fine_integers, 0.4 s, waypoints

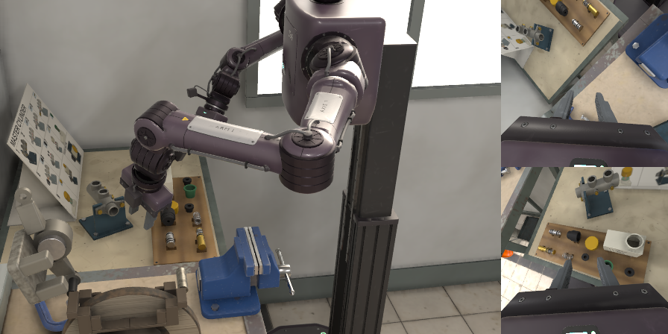R 347 -229 987, 45 39 -81, 41 -89 -20, 45. L 490 257 1091, 17 -35 -92, -62 69 -38, 40. Base. Camera 422 1439 1880, -12 -86 -49, -99 13 2
34658,-22873,98655,-26720,-4939,-7654,4543,48998,25733,109057,-10672,28536,-6159,3955,0,0,0

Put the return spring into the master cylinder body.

34798,-29280,93202,-29860,15,-6212,4543,46339,13380,101230,-16150,27539,-5517,3955,5,3,-1
